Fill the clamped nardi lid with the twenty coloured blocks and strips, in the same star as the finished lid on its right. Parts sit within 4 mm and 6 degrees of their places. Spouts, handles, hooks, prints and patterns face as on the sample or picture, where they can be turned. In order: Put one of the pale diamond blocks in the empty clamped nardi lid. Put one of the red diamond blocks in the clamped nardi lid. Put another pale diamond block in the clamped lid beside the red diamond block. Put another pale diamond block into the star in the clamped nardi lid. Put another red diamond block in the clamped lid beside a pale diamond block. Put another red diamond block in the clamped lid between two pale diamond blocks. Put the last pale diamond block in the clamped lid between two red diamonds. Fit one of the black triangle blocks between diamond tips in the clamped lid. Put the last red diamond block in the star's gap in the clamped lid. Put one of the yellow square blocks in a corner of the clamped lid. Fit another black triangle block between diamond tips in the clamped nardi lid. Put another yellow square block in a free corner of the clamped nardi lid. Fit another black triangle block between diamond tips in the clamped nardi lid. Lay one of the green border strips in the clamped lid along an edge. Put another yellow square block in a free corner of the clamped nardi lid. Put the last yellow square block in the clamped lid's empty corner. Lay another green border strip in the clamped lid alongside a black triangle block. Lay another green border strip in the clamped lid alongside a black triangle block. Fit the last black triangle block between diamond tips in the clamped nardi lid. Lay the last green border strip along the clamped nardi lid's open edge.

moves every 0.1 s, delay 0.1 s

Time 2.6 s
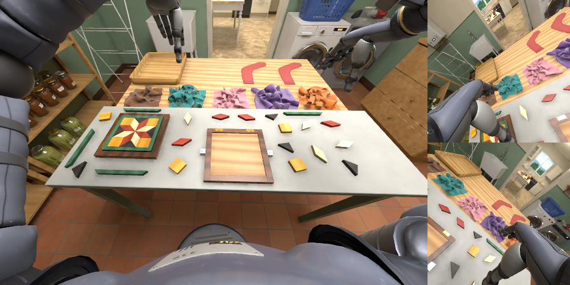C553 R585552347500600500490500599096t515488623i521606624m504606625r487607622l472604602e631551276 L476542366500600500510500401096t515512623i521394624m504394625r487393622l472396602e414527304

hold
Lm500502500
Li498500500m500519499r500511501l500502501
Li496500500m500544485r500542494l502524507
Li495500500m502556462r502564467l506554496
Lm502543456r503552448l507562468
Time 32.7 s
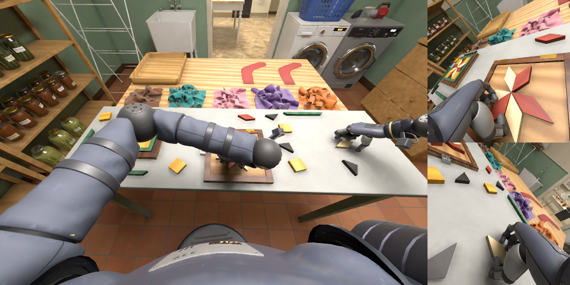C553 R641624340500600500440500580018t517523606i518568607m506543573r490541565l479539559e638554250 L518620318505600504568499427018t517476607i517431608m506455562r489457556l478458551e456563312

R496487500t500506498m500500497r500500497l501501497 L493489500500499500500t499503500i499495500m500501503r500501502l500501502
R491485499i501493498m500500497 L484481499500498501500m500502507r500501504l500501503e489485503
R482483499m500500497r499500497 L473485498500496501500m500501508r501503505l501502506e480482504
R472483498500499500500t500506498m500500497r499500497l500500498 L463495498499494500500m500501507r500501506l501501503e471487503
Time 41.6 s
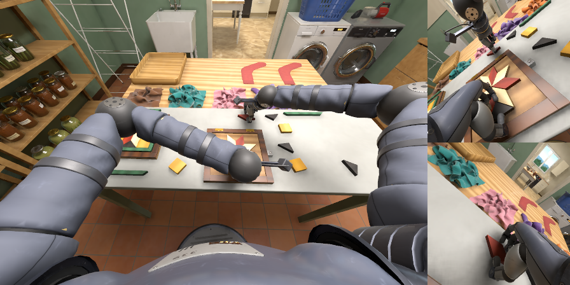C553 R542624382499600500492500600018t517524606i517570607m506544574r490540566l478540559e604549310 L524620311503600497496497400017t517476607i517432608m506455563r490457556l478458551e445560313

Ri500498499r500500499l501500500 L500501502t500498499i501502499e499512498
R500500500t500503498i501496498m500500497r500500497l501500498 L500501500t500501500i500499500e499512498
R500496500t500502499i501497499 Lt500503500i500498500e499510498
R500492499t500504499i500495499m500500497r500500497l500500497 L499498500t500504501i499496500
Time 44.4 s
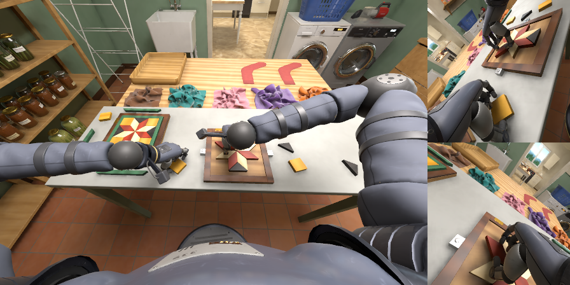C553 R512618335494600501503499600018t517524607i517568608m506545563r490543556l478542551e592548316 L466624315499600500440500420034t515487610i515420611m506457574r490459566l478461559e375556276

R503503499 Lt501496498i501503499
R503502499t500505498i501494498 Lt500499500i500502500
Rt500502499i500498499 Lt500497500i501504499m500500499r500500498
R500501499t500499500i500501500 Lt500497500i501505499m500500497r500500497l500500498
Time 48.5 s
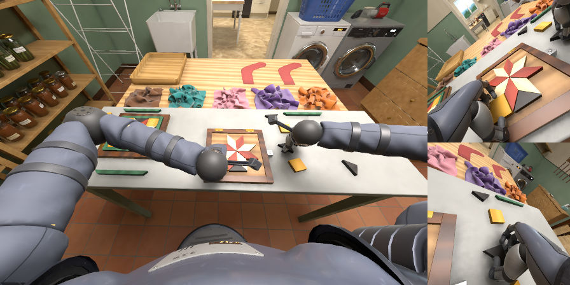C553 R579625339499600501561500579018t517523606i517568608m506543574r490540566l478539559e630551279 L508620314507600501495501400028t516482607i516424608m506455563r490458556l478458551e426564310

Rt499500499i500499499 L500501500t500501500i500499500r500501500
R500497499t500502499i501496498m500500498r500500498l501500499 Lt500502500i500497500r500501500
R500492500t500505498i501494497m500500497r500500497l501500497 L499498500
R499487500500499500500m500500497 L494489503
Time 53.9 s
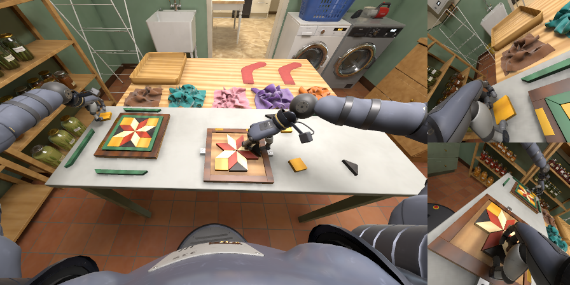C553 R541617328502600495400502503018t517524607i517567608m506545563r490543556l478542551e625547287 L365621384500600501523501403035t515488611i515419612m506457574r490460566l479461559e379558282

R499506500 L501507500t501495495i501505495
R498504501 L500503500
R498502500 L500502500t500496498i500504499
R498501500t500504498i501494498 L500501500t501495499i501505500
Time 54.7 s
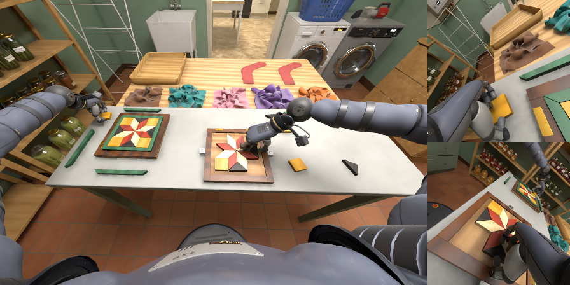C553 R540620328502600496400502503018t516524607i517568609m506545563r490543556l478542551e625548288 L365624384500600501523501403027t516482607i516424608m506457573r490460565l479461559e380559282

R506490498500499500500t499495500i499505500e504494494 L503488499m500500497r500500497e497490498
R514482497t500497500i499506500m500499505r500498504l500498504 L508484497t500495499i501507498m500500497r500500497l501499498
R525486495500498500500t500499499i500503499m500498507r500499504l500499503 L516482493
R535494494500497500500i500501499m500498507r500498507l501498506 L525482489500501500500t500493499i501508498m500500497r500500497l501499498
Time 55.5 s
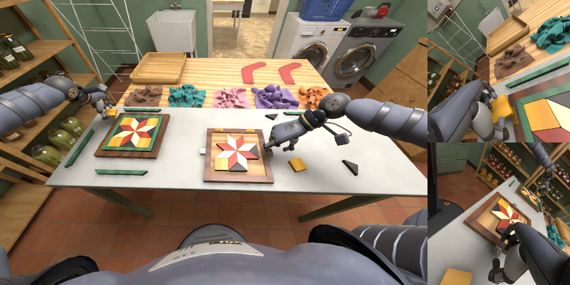C553 R564614325502600497400502496025t516519606i516574608m506543573r490541564l478540557e633549271 L383612376500600500521500402027t516482607i516424608m506456566r490459559l479460553e374551275

R554500492500495500500 L552500479e497496494
R553500492500495500500l501500501 L552500480500502499500m500499498r500499498l500499498e499495498
R553500492500496500500r500500501 L552500480500503499500e501497502
R554500492500496500500 L552500479499503499500e503498505
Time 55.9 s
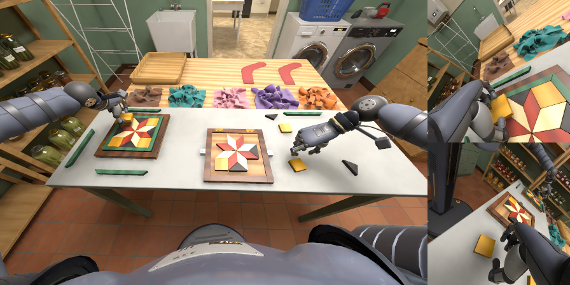C553 R587615321501600498401501489025t516519606i516574608m506543574r490541565l479539559e637551257 L405612367501600501518501402027t516482607i516424608m506456563r490458557l478459551e372550272

R554500492500495500500 L552500479499502499500
R554500492500495500500 L552501479500502499500
R554501492500495500500 L552501480500503499500
R552503492500495500500 L552500480e512499518
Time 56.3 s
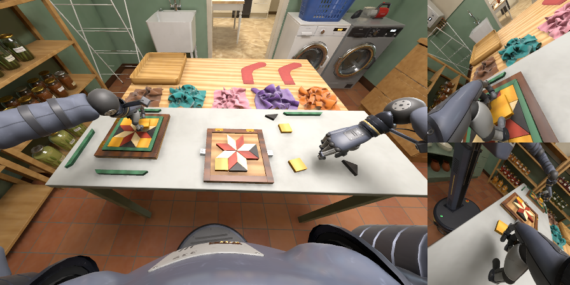C553 R610615317500600499402500483025t516519606i516574608m506543574r490541566l479539559e638552250 L427612358502600501514501401028t516482607i516424608m506456563r490458556l478459551e374550275

R549508493500496500500 L552500479499502499500e516498522
R544513494500497499500 L552500479499503499500e516501522
R533513495500497499500 L552500479e519502524
R522510497 L551500479500502499500e523502526
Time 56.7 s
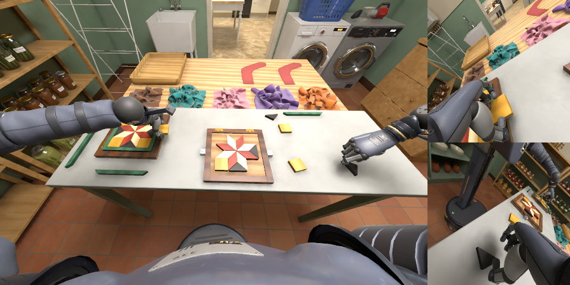C553 R630619314500600499403499477025t516519606i516574608m506543574r490541566l479539559e638553250 L450612349503600500511500401028t516482607i516424608m506456563r490458556l478459551e380550283

R511505499 L551500480500503499500e527502528
L551500480e531501528
L552500479500502499500e536501530
R500500500 L552500479500503499500
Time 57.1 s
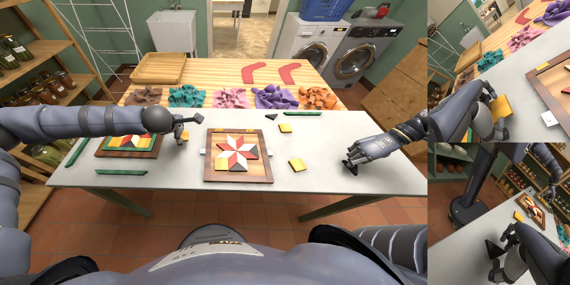C553 R634620313500600499403500476025t516519606i516574608m506543574r490541566l479539559e638552251 L472612341504600501508500400028t516482607i516424608m506456563r490458556l478459551e392551295

L552500479
R500500500500499500500 L551500479499502500500
L551500479500503500500e549502522
R499500500500500500500 L552500479500503499500e551503518
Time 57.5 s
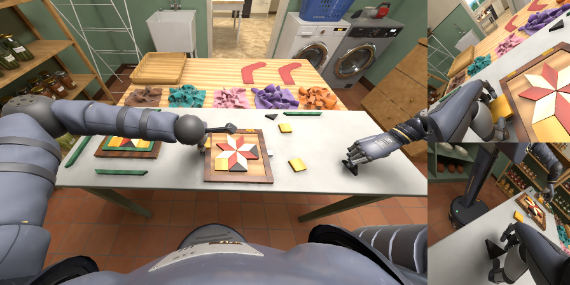C553 R634620313500600499403500475025t516519606i516574608m506543574r490541566l479539559e638552251 L494611331504600500504500400028t516482607i516424608m506456563r490458556l478459551e409553306

Re500498500 L552500479500502499500e552504514
L552499479500502499500e554505511
R500501499e500503499 L551501479500503499500e553506507
L551500480e551515503
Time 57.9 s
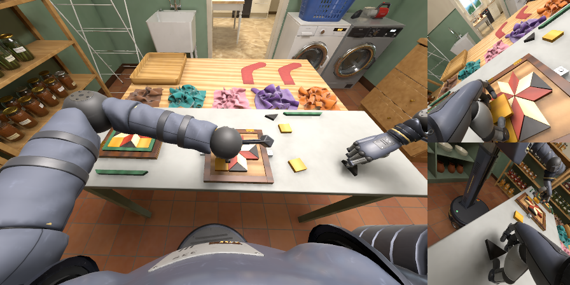C553 R634621313500600499403500475025t516519606i516574608m506543574r490541566l479539559e638553251 L516612322505600500501500400028t516482607i516424608m506456563r490458556l478459551e432555313

L547506481500502499500e546531498
L541509483500502499500e540534494
L530511487e532524493
L521509491e522511495
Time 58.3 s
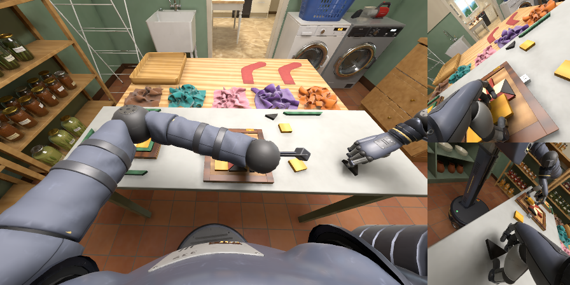C553 R634620313500600499403500476025t516519606i516574608m506543574r490541566l479539559e638553251 L536615314506600500498500400028t516482607i516424608m506456563r490458556l478459551e455566311

L510506495500501499500
L503501498
hold
hold
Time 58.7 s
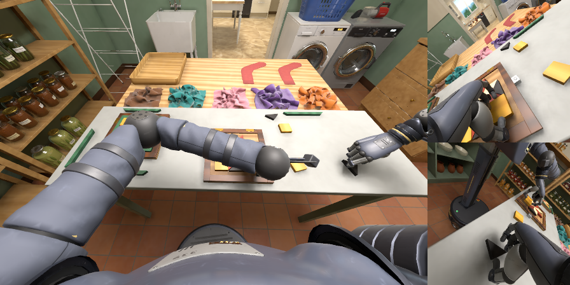C553 R634621313500600499403500476025t516519606i516574608m506543574r490541566l479539559e638553251 L539616313507600500497500400028t516482607i516424608m506456563r490458556l478459551e457567311

hold
hold
R500503500 L499502500501500501500e500505499
R500506500 L497504499e500509498
R500507499 L498506499501500500500e500512497
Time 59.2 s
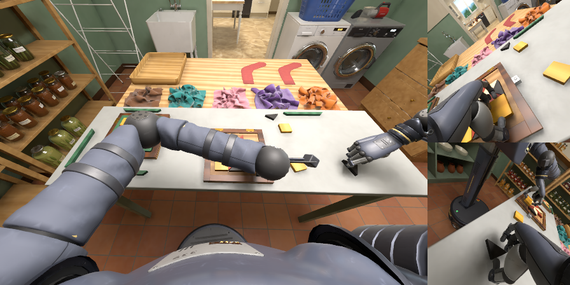C553 R634621313500600499403500475025t516519606i516574608m506543574r490541566l479539559e638553251 L539616313506600500497501400028t516482607i516424608m506456563r490458556l478459551e457568311

R500506499t500503500i500496500 L499506500e499512497
R500505500t501504500i501495500 L499506501
R500503500i501495500 L498505501
Ri500495500 L498504501
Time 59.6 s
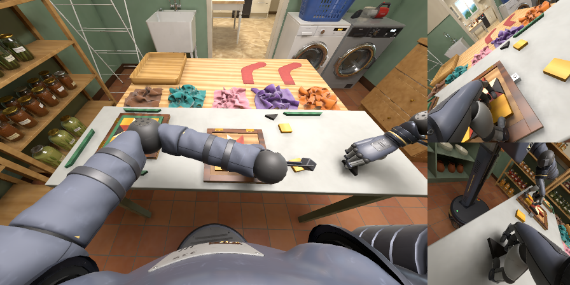C553 R634624313500600499403500475021t517521606i517571608m506543574r490541566l479539559e638553252 L539619313506600501497501400028t516482607i516424608m506456563r490458556l478459551e457572310

Rt500503500i500495500 L498502501t501494499i501505498r500499500
Ri501495500 L499501501t500498500i500502500e499505499
Rt499500499i500499499 Lt500501500i500499500r500501500e500507498
R500497500t500502499i501497498m500500499r500500499l500500499 Lt499502500i500498500r500501500
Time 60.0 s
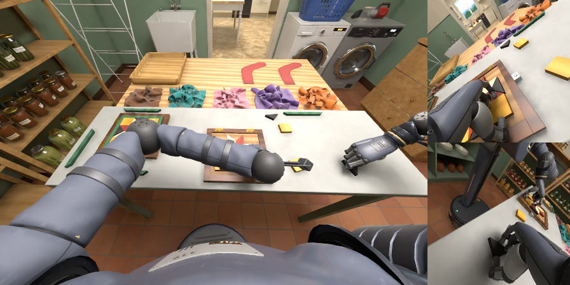C553 R634624313500600499403500476017t517523607i517567608m506543574r490541566l479539559e638553252 L538620314506600501497502400028t516482607i516424608m506456563r490457556l478459551e456573309

R499492500t500505498i501495497m500500497r500500497l500500497 L499498500t499503501i500497500
R496487500 L493490501500501500500m500500501
R491485501500501500500t500506498i501492498m500500497r500500497 L485481502500503500500t501495499i500505500m500501511r500501510l501502509
R481483502m500500497r500500497l501501498 L474485503500506500500t502489498i501512500
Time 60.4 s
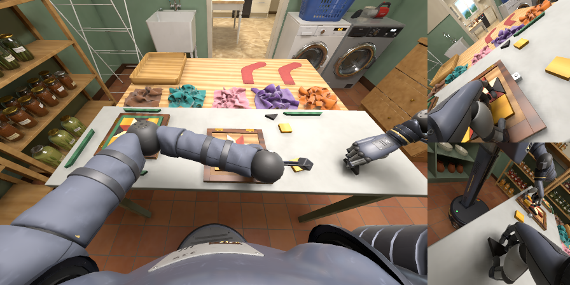C553 R633620313500600499403500476017t517524607i517568608m506543571r490541563l479539557e638553250 L536617314506600501496502400032t516485608i516421608m506456563r491458556l478459551e452573310

R472482504500502500500i501492497m500500497l501501498 L464494505500509500500
R461483505499503500500m500500497r500500497l501501498 L454499506500512501500t501491499i501505499
R452485506499503500500t500506497m500500497l500500498 L448499507500513501500t500497500e433491495
R447490507499503500500m500500497r500501497l500500498 L445500507500514501500t499504500i500502499r500500499l500500499e430489488
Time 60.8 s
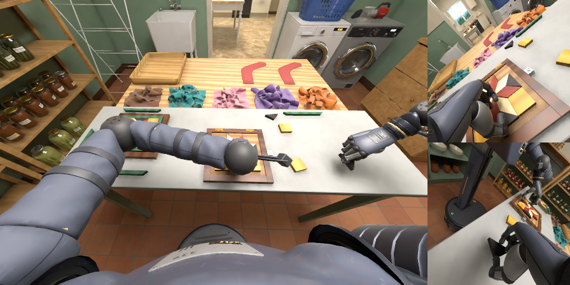C553 R622614315500600499402500478017t517524607i517567608m506543568r490541560l479540555e638553249 L523615316506600501484502401015t517474606i517433608m506457574r491459566l479461560e437571311

R445496506499503500500 L445500508500514501500t499504500i500503500r499500500l500501500e427488481
R444500507499504501500m500500497r500501498l500501498 L445500508499514500500t500499500e430487473
R444500507500504501500 L445500508499514500500i500502501
R443500507500504500500m500501498r500501498 L445500507500514500500t501496500
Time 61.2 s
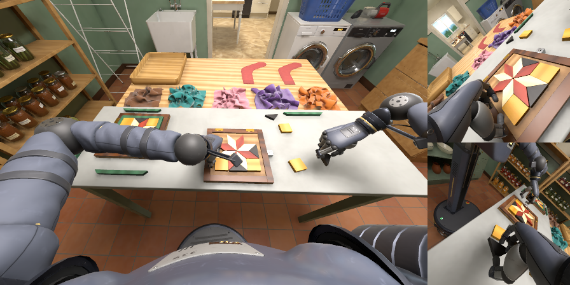C553 R599612318501600497401500483017t517524607i517568608m506543565r490541558l479541552e638552252 L499615319505600500464501407015t517476606i517434607m506457574r490459566l479461560e407566303

R443500506499503500500 L445499508500514501500t500499500i500502500l500499500
R444500507499503501500 L445500508500514501500t501497498i501504498m500500499r500500498l500499498
R444500508500504501500e492493531 L445500508500513501500t500500499i500501500m500500501r501500500l500499500e455482451
R444500507500504500500e490491534 L445500508501513500500t500499500i500499500e462482450
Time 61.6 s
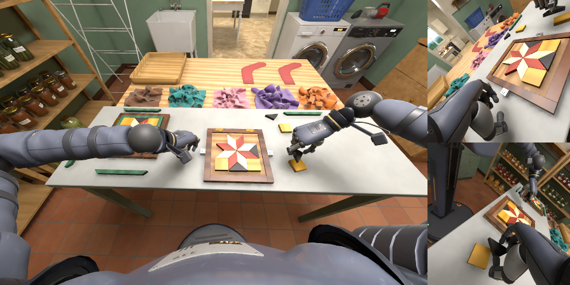C553 R572612321500600496401500489017t518524607i517568608m506544563r490542556l478541551e635550265 L473615322504600498443501418009t517471606i518437607m506457573r490459565l479461559e377559279

R445499507500504500500e486491537 L445500508501514500500m500500501r500500501
R444500507499504501500e484493538 L445500508500514501500
R444500507499504501500e478492542 L445499508500514501500
R444501507499503500500 L445500507500515501500
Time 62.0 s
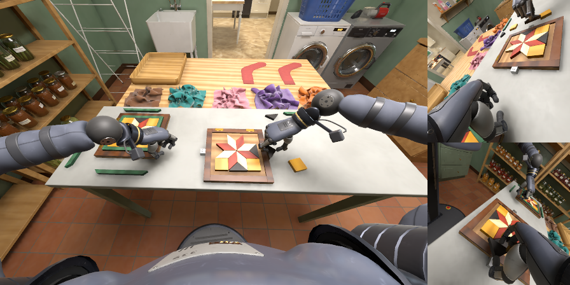C553 R548611324500600494400500494017t518524607i517568608m506544563r490542556l478541551e628546283 L450614326503600498428501430010t517471606i518436607m506457574r490460566l479460560e367554261

R444500507500503500500 L445500507501515501500
R444500507500504501500 L445500507501515501500
R445500508500504501500e464491539 L446500507500515500500
R449504508500504500500 L446500507500514500500
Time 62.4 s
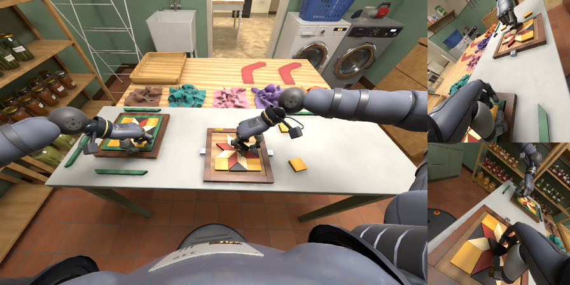C553 R524611327500600493400500499017t518524607i517568608m506544563r490542556l478541551e614543300 L426614329502600499415501447010t517471606i518436607m506457574r490460566l479460560e364554252

R455508507500503500500 L446500508501514501500
R466510504500502501500 L446500507501515501500
R478509503500502501500 L447500507500515501500e503500511
R489505502 L447500507500514501500e504500515
